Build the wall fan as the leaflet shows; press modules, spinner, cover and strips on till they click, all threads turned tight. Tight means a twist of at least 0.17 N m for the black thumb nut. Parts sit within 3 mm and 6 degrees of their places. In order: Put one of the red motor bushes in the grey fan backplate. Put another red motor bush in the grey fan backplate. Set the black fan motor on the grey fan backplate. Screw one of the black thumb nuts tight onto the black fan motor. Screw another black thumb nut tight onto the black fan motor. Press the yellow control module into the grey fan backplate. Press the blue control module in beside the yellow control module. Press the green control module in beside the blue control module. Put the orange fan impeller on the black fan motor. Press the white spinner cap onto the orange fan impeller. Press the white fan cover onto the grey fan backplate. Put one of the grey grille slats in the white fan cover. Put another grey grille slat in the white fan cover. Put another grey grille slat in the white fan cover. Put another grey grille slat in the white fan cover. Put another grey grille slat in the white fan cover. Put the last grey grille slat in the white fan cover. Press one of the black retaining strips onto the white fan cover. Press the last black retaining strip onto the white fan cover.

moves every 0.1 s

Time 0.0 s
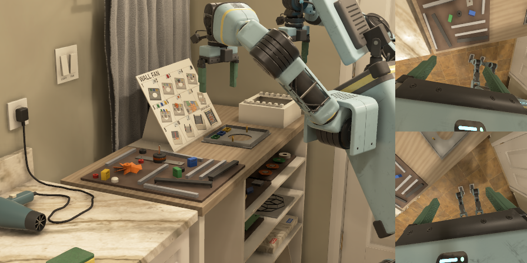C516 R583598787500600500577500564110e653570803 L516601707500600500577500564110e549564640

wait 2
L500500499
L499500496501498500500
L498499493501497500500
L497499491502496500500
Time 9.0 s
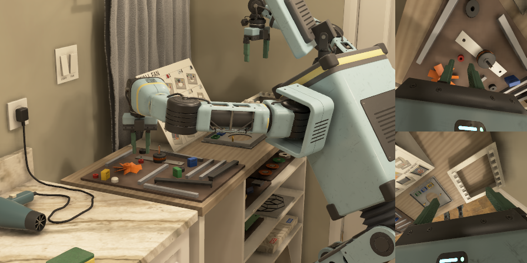C516 R561612887500600499569500572110e627585857 L454664746500600500600500500032e490614678

R510523540
R508523533
R507522525
R504520516
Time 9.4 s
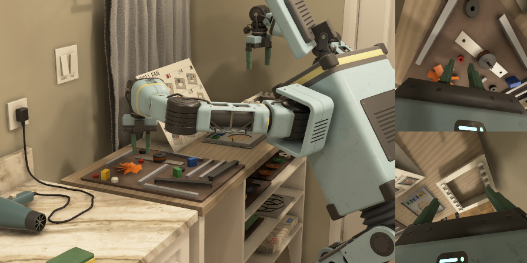C516 R565622900500600499570500572110e626591860 L454664746500600500600500500032e490614678

R502517508
R500510503
hold
hold
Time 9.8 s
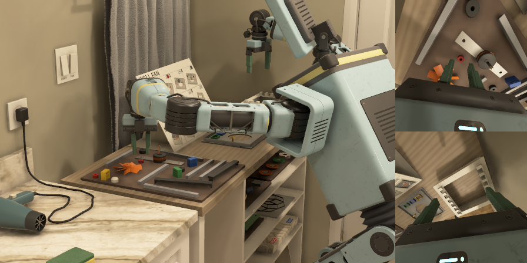C516 R565626901500600500570500572110e627593861 L454664746500600500600500501032e490614678

R500500499
hold
L500502501
L499507502
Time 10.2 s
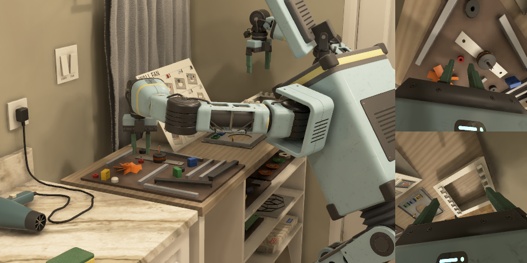C516 R565626901500600500570500572110e627593861 L454665746500600500600500500032e490614678

L499511502
L499513501
L500512501
L500510500
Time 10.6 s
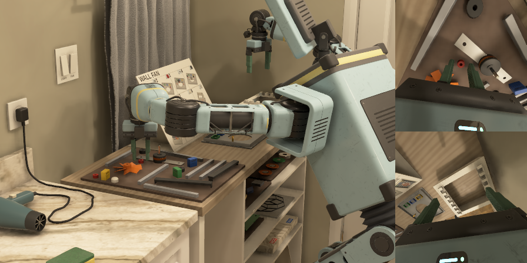C516 R565626901500600500570500572110e627593861 L454670747500600500600500500032e490616679

L500507500
L500505500
hold
hold
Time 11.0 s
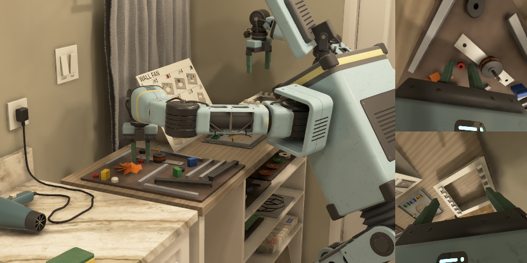C516 R565626901500600500570500572110e627593861 L454672747500600500600500501032e490617679

L500500500500500499468
hold
hold
hold
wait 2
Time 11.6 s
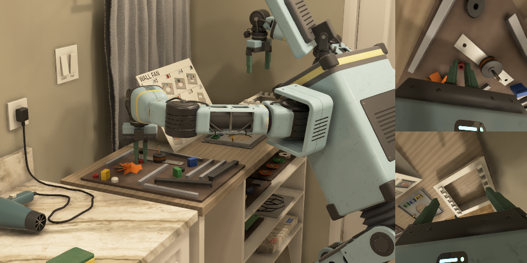C516 R565626901500600500570500572110e627593861 L454672747501600500600499500016e490617679

L500491501
L502482502
L507473505
L513469510
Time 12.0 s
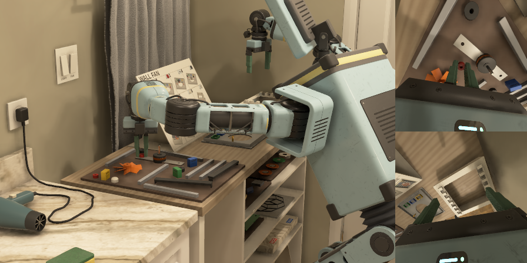C516 R565626901500600500570500572110e627593861 L455665748500600500600500501016e490615679

L523469518e500485509
L532473525
L538480528
L540486530
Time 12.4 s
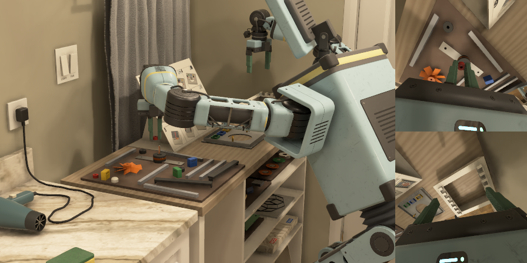C516 R565626901500600500570500572110e627593861 L468653758500600500600500501016e489610684

L541492530
L542495531e499492524
L542498531e500491525
L541500531e501492528
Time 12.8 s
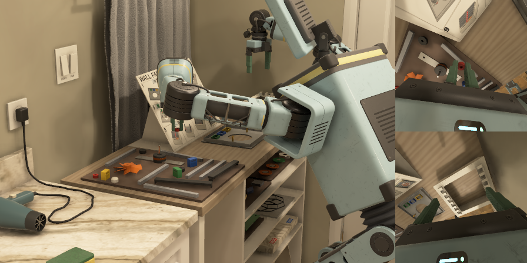C516 R565626901500600500570500572110e627593861 L486651771500600500600500501016e489606695

Re502495498 L541503531
L542504531
L542506530
L541508530
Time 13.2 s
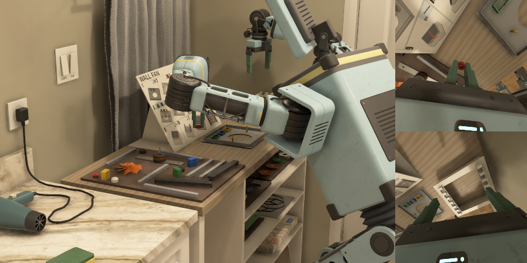C516 R565626901500600500570500572110e627592861 L504653785500600500600500501016e490604709

L541509531
L541510530
L539512529e512500538
L537513528e513500535
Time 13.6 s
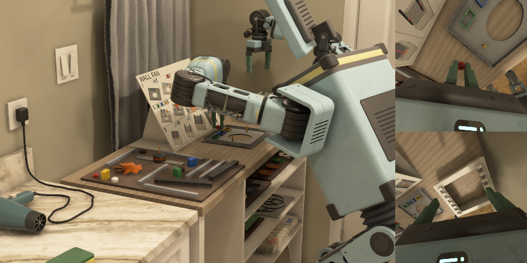C516 R565626901500600500570500572110e627592861 L521657798500600500600500501016e494604726

L532514524
L526514519
L517514512
L510513507
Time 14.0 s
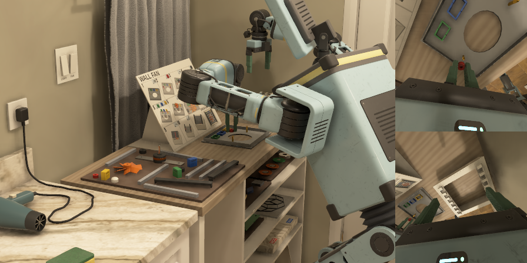C516 R565626901500600500570500572110e627592861 L533663806500600500600500500016e498607737

L504509503
hold
hold
hold
L500500501
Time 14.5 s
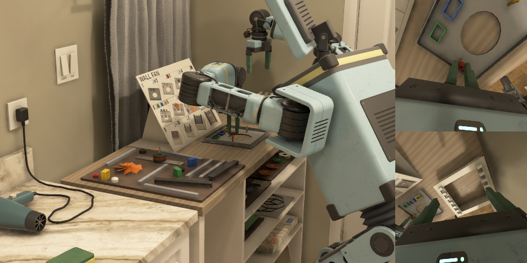C516 R565626901500600500570500572110e627592861 L534666807500600500600500501016e499608738

L499502502
L499504502500501500500
L499505501500505500500
L500505500500508500500
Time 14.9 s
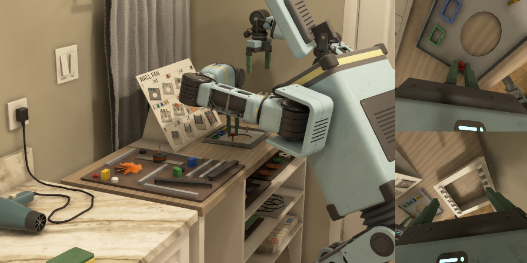C516 R565626901500600500570500572110e627592861 L533667808500600500600500496016e499609739

L500505500500509500500
L500505500500510500500
L500505500500510500500
L500505500500509500500e500500500
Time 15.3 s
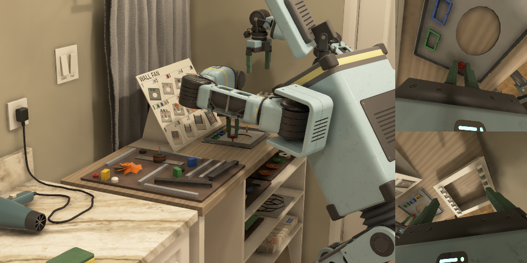C516 R565626901500600500570500572110e627592861 L534669808500600500598500481016e499611739

L500505500500509500500
L500505500501509500500
L500505500501509500500
L500505500500509500500
